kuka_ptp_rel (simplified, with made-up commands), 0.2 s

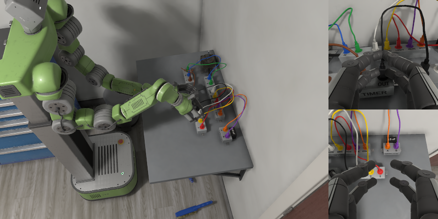R joints 4 -13 85 56 37 -109 122, 631 -225 195, 62 0 -79, 0 -100 0, 25, tips 18 -21 147, 18 20 146, -18 20 146, -18 -20 147. L joints -31 -12 42 65 -47 -39 153, 658 -16 66, 98 -5 -21, -7 -99 -9, 0, tips 18 3 147, 18 -6 147, -18 -12 146, -18 10 145. Torso joints 681. Base. Camera 440 -899 1246, 3 56 -82, 99 -14 -6

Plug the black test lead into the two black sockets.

R: PTP_REL {A1 -0.01, A2 0.29, A3 -0.16, A4 -0.23, A5 -0.04, A6 0.07, A7 -0.03}
R: GRIP(24.7)
L: PTP_REL {A1 0.06, A2 0.27, A3 -0.42, A4 -0.22, A5 -0.40, A6 0.26, A7 0.36}
